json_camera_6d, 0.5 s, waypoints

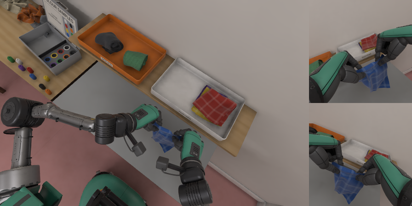R 76 117 588, -32 -1 95, 53 -83 17, 0, tips 15 39 126, 17 53 126, 7 45 63, -10 43 56, -22 42 51. L 13 83 598, 33 45 83, -64 75 -16, 0, tips 15 -38 125, 17 -53 126, 7 -45 63, -10 -43 56, -22 -42 51. Base. Camera 978, 11 -39 -91
{"right": {"position": [0.076, 0.117, 0.588], "rotation": [-0.787, -0.552, -0.273, 0.526, -0.833, 0.170], "gripper": 0.000, "thumb": [0.015, 0.039, 0.126], "index": [0.017, 0.053, 0.126], "middle": [0.007, 0.045, 0.063], "ring": [-0.010, 0.043, 0.056], "little": [-0.022, 0.042, 0.051]}, "left": {"position": [0.013, 0.083, 0.598], "rotation": [0.699, 0.473, -0.537, -0.636, 0.755, -0.163], "gripper": 0.000, "thumb": [0.015, -0.038, 0.125], "index": [0.017, -0.053, 0.126], "middle": [0.007, -0.045, 0.063], "ring": [-0.010, -0.043, 0.056], "little": [-0.022, -0.042, 0.051]}, "base": [0.000, 0.000, 0.000]}

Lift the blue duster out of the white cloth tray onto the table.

{"right": {"position": [0.076, 0.117, 0.588], "rotation": [-0.788, -0.553, -0.271, 0.524, -0.833, 0.175], "gripper": 0.000, "thumb": [0.019, 0.072, 0.110], "index": [0.022, 0.023, 0.111], "middle": [0.007, 0.045, 0.062], "ring": [-0.010, 0.044, 0.055], "little": [-0.021, 0.041, 0.051]}, "left": {"position": [0.013, 0.083, 0.599], "rotation": [0.699, 0.474, -0.536, -0.636, 0.754, -0.163], "gripper": 0.000, "thumb": [0.019, -0.069, 0.111], "index": [0.023, -0.021, 0.110], "middle": [0.007, -0.045, 0.063], "ring": [-0.010, -0.043, 0.056], "little": [-0.021, -0.042, 0.051]}, "base": [0.000, 0.000, 0.000]}
